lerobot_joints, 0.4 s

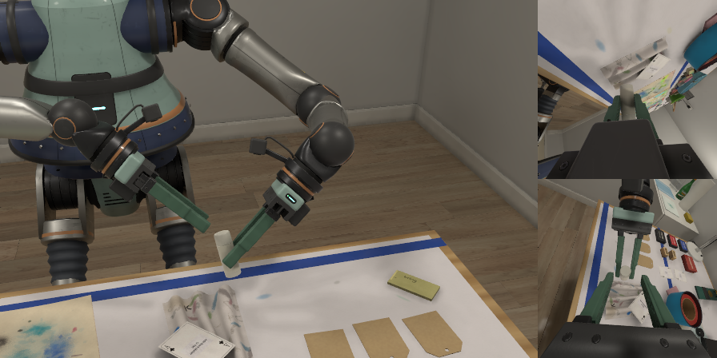R joints 88 13 -94 87 -101 36 -17, 507 153 149, 30 71 -63, 93 -6 37, 50. L joints 45 44 -34 81 97 -78 93, 529 193 90, 17 -73 -67, 93 -11 35, 24. Torso joints 261. Camera 1227 93 623, -85 19 -49, 23 97 -1
{"right_j1.pos": 88.0, "right_j2.pos": 12.6, "right_j3.pos": -93.8, "right_j4.pos": 86.6, "right_j5.pos": -101.2, "right_j6.pos": 35.6, "right_j7.pos": -16.6, "right_grip.pos": 63, "left_j1.pos": 45.5, "left_j2.pos": 43.6, "left_j3.pos": -33.8, "left_j4.pos": 81.0, "left_j5.pos": 96.6, "left_j6.pos": -78.1, "left_j7.pos": 93.2, "left_grip.pos": 30, "t1.pos": 260.5}

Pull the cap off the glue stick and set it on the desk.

{"right_j1.pos": 85.5, "right_j2.pos": 7.3, "right_j3.pos": -94.9, "right_j4.pos": 80.6, "right_j5.pos": -103.7, "right_j6.pos": 33.8, "right_j7.pos": -16.0, "right_grip.pos": 63, "left_j1.pos": 45.5, "left_j2.pos": 43.6, "left_j3.pos": -33.8, "left_j4.pos": 81.1, "left_j5.pos": 96.6, "left_j6.pos": -78.1, "left_j7.pos": 93.1, "left_grip.pos": 0, "t1.pos": 260.6}
